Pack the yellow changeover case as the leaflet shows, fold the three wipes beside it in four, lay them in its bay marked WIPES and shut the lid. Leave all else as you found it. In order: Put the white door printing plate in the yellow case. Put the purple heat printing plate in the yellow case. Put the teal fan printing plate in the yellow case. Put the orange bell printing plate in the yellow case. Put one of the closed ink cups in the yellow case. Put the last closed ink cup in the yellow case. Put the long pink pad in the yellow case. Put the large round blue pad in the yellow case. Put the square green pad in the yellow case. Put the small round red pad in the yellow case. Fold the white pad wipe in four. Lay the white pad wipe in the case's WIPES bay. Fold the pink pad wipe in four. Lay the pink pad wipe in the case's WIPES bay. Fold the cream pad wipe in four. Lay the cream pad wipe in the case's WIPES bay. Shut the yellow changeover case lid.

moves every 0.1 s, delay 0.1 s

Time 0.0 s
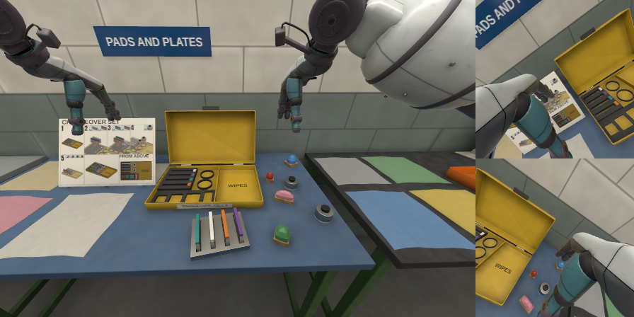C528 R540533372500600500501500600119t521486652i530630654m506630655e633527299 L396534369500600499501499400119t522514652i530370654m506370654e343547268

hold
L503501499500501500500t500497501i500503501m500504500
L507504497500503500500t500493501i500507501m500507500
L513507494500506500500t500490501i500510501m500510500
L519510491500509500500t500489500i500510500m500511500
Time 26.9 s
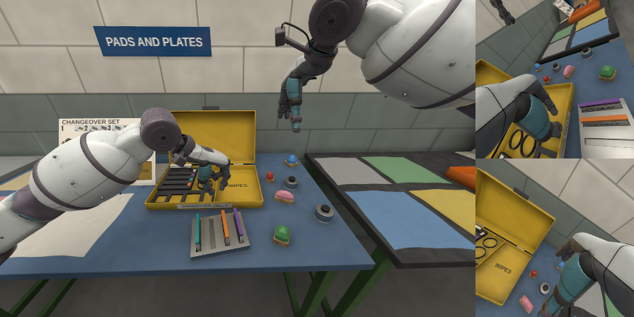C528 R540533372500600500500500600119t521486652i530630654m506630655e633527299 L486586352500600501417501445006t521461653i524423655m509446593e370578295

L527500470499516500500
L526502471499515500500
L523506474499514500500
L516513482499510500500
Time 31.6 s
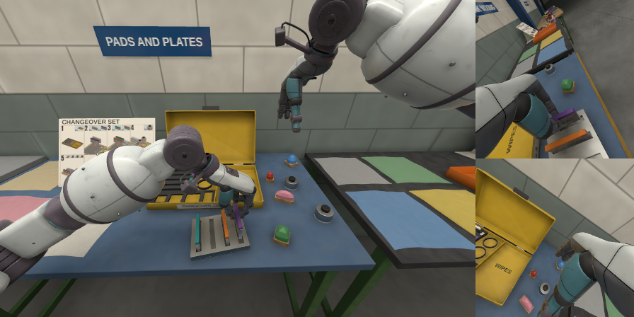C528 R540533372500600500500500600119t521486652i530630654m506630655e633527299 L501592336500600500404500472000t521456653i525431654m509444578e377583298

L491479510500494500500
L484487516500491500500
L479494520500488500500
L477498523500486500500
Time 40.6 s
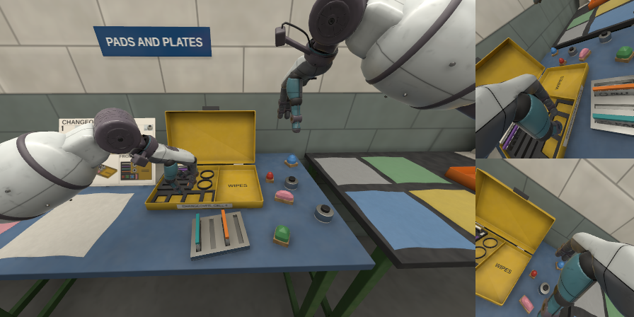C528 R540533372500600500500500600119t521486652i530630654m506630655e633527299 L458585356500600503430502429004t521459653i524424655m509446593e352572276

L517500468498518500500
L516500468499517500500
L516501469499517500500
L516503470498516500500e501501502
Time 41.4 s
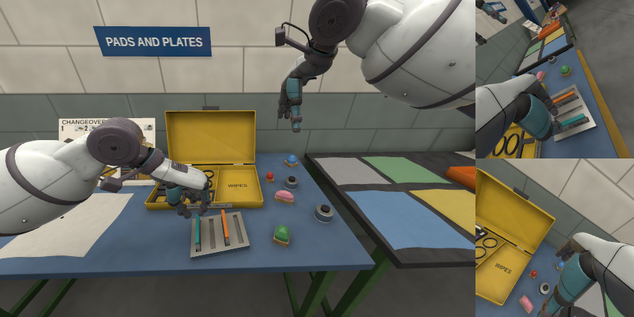C528 R540533372500600500500500600119t521486652i530630654m506630655e633527299 L471589331500600501405500469004t521459653i524424655m509446593e352575275

L501516498499501500500
L500509500
hold
L500500500
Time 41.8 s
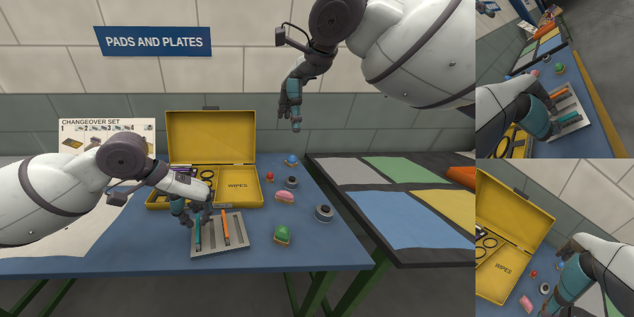C528 R540533372500600500500500600119t521486652i530630654m506630655e633527299 L471595330500600500404500471004t521459653i524424655m509446593e352577274

hold
hold
L500502500
L500504500
L500506500
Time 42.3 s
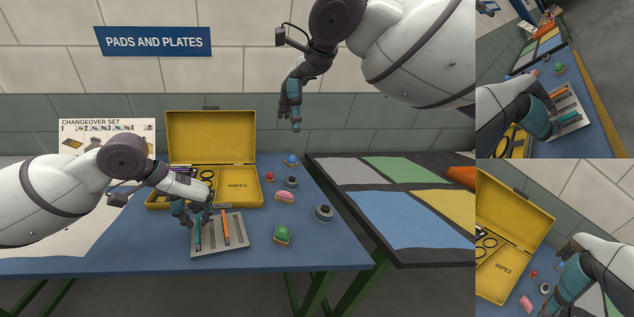C528 R540533372500600500500500600119t521486652i530630654m506630655e633527299 L471596330500600500404500471004t521459653i524424655m509446593e352577274

L500507500
L500509500
L501509500
L501507500
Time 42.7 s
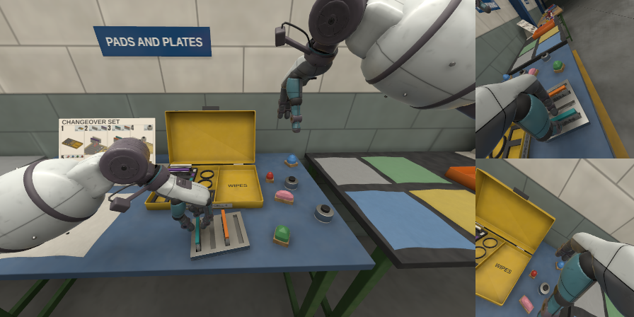C528 R540533372500600500500500600119t521486652i530630654m506630655e633527299 L471599330500600500404500471004t521459653i524424655m509446593e352578273

L500504500
L500502500
L500501500
hold
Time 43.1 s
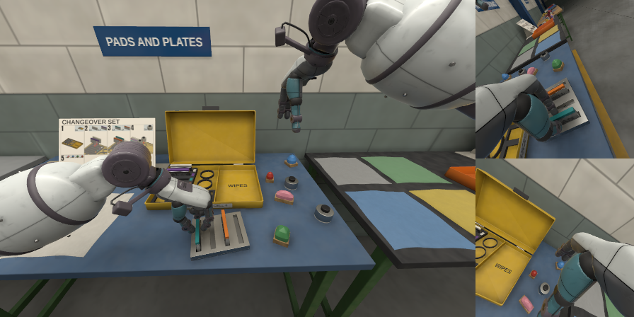C528 R540533372500600500500500600119t521486652i530630654m506630655e633527299 L471600330500600500404500471004t521459653i524424655m509446593e352579272

hold
Lt500498500i500503500
Lt500496500i500504500
Li500504500
Lt500497500i500504500
Lt500502500i501505500
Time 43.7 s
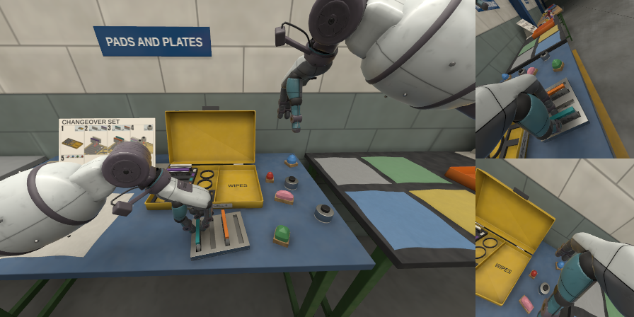C528 R540533372500600500500500600119t521486652i530630654m506630655e633527299 L471600330500600500404500471000t522456653i524428655m509446593e352579272

Lt500498499i500503499
Lt501491497i502508497m500500497
Lt502483495i502512495m500501496
Li502514495
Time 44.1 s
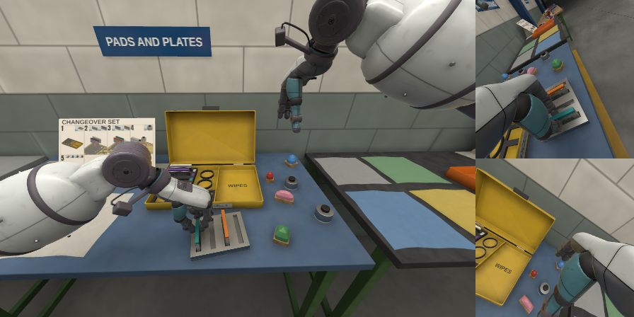C528 R540533372500600500500500600119t521486652i530630654m506630655e633527299 L471600330500600500404500471000t522456652i525430655m509446591e352579272

Li502514495m500500496
Lm500500496
Lm500500496
Lm500500496
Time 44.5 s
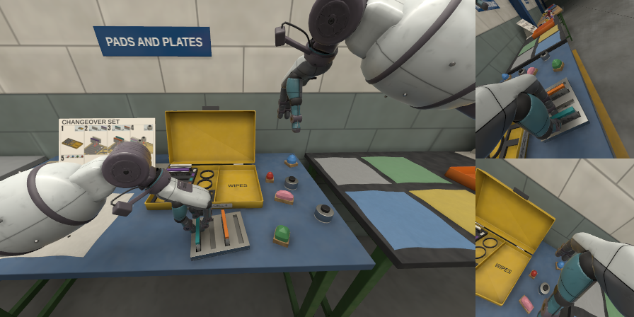C528 R540533372500600500500500600119t521486652i530630654m506630655e633527299 L471600330500600500404500471000t522455652i524430655m509446586e352579272

L500498500
L500497500m500500496
L500495500
L500493500
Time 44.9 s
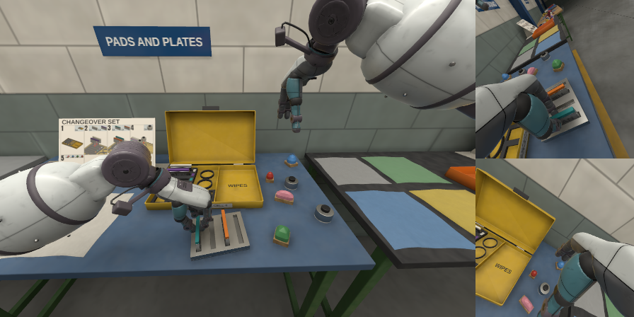C528 R540533372500600500500500600119t521486652i530630654m506630655e633527299 L471600330500600500404500471000t521455652i524430655m509446582e352579272

L500487500m500499498
L500478500
L500472500
L500469501m500499499
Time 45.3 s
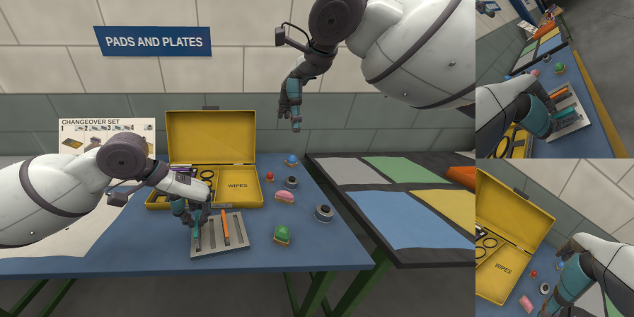C528 R540533372500600500500500600119t521486652i530630654m506630655e633527299 L471593330500600500404500471000t521455652i524430655m509445579e353577274

L497472504500497500500
L494478510500493500500e497487503
L490487517500489500500
L487494523501486499500
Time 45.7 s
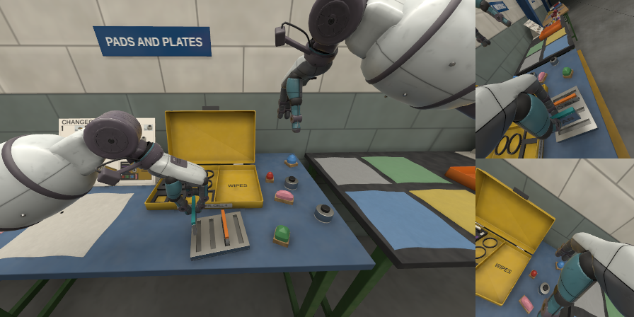C528 R540533372500600500500500600119t521486652i530630654m506630655e633527299 L469583334500600500408500462000t521455652i524430655m509445579e353572277

L485498526501485499500
L484499527501484500500
L484499527501483500500
L484499527501483500500
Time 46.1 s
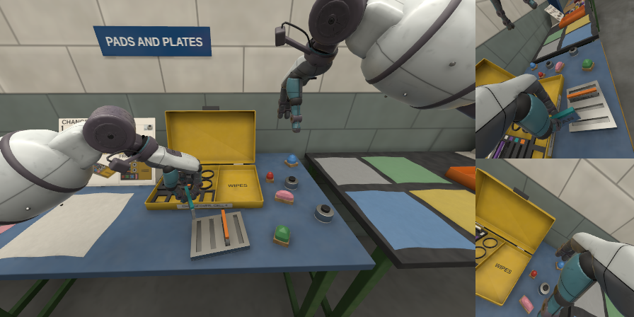C528 R540533372500600500500500600119t521486652i530630654m506630655e633527299 L463582344500600501417501444000t521455652i524430655m509445579e352571276

L484499527501483500500
L484499528501483500500
L484499527501483500500
L484499527501484500500
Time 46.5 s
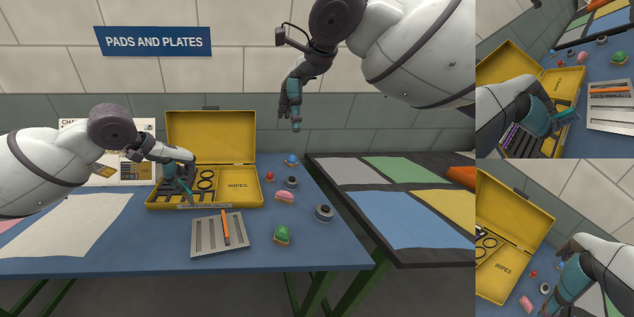C528 R540533372500600500500500600119t521486652i530630654m506630655e633527299 L455582357501600501436501423000t521455652i524430655m509445579e352570276

L484499527502484500500e501496503
L484499528502483500500
L484499527501483500500
L485499527501483500500
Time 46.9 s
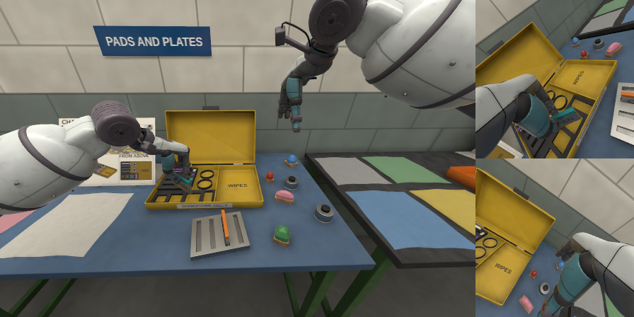C528 R540533372500600500500500600119t521486652i530630654m506630655e633527299 L449582367501600502454502411000t521455652i524430655m509445579e352570277

L485499527501483500500
L485499527502483500500
L484499527502483500500
L485499527501484500500
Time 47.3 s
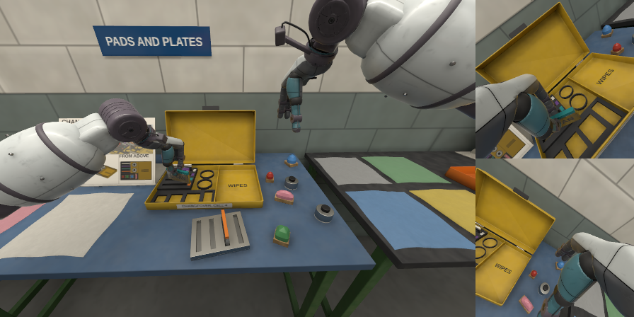C528 R540533372500600500500500600119t521486652i530630654m506630655e633527299 L442582380501600503480503402000t521455652i524430655m509445579e356570281

L485500528501484501500
L485500528501483501500e509497512
L486502525501484500500
L488505521501486500500
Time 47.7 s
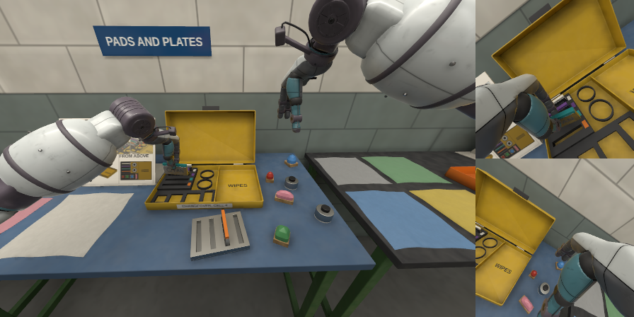C528 R540533372500600500500500600119t521486652i530630654m506630655e633527299 L436583391500600503501503400000t521455652i524430655m509445579e359570285

L491512515501490501500
L495518509501495501500
L498520504
L500516501
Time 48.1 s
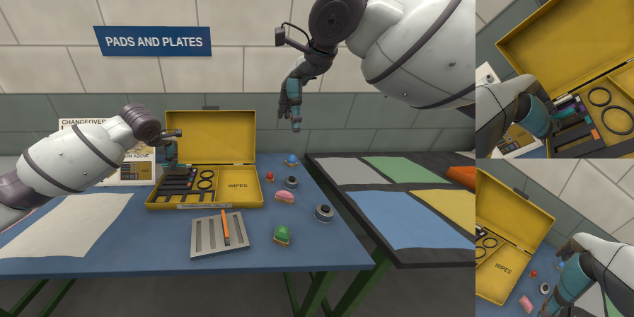C528 R540533372500600500500500600119t521486652i530630654m506630655e633527299 L433589396500600504513504401000t521455652i524430655m509445579e361572288

L500509499
hold
L500499500
hold
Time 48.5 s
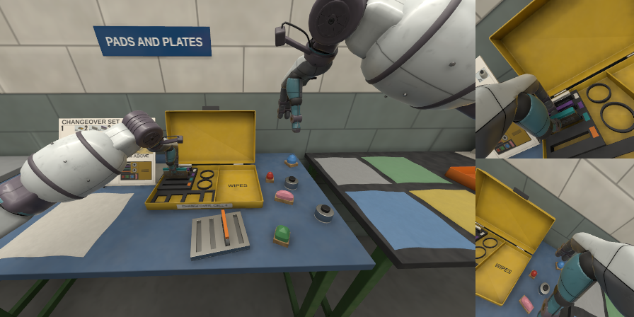C528 R540533372500600500500500600119t521486652i530630654m506630655e633527299 L433593397500600504513504401000t521455652i524430655m509445579e361574287

hold
L500499500500499500500
L500500500
L500502500
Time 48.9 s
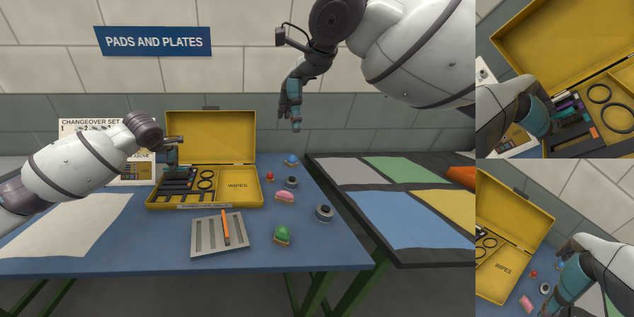C528 R540533372500600500500500600119t521486652i530630654m506630655e633527299 L433593397500600504514504401000t521455652i524430655m509445579e361574287

L500503500
L500504500
L500505500500500499500
L500505500
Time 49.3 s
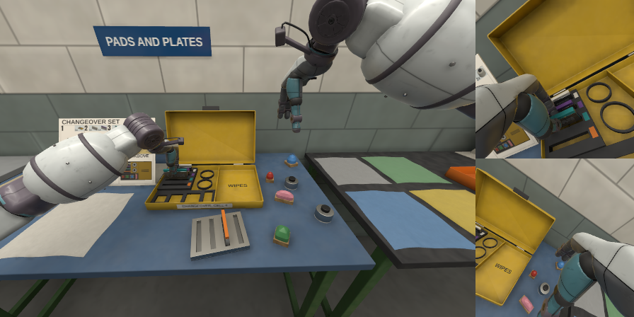C528 R540533372500600500500500600119t521486652i530630654m506630655e633527299 L433595397500600504514504401000t521455652i524430655m509445579e362575287

L500505499t503486496
L500507499
L499508500
L500505501
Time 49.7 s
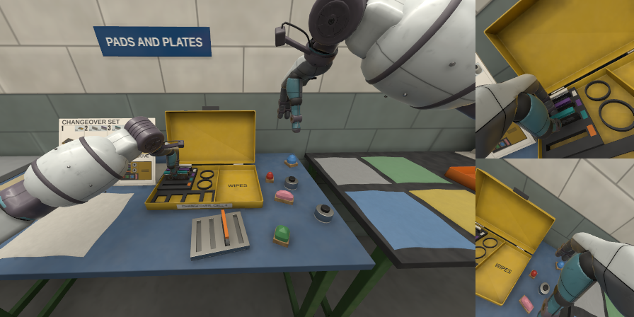C528 R540533372500600500500500600119t521486652i530630654m506630655e633527299 L433598397500600504514504401000t522454653i524430655m509445579e361576286

L500503500
L501502499
Le499497500
L500500500
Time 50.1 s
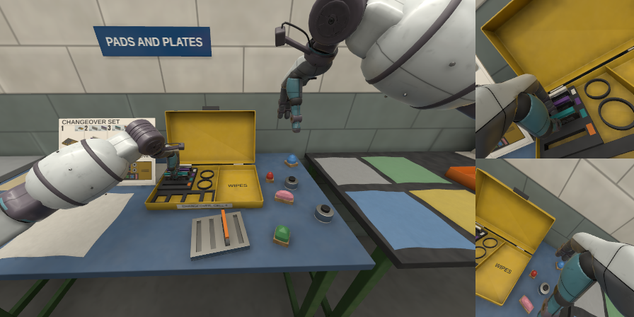C528 R540533372500600500500500600119t521486652i530630654m506630655e633527299 L433599397500600504514504401000t522454653i524430655m509445579e361577286

hold
hold
hold
Lt501493498i501507498
L500499499t500499500i500501500
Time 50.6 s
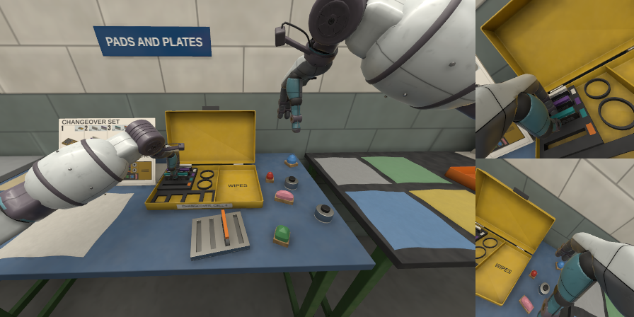C528 R540533372500600500500500600119t521486652i530630654m506630655e633527299 L433599397500600504514504401000t522454653i524430655m509445579e361576285

L500498498t500501500i500499500
L500498498
L500498498t500501499i500499499
L501498499t500501500
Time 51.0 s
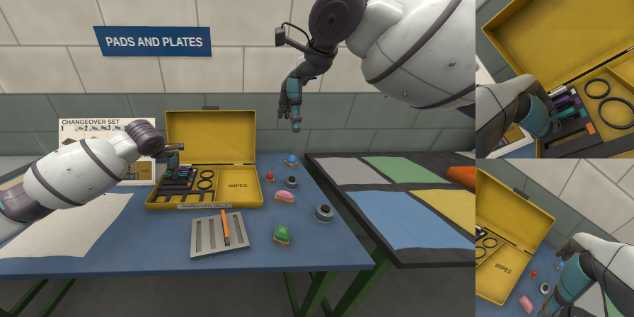C528 R540533372500600500500500600119t521486652i530630654m506630655e633527299 L432599396500600504514504401000t521456653i524428655m509445579e360576285

L501495499t501502500i500498500
L500492500
L500494500t500501500
hold
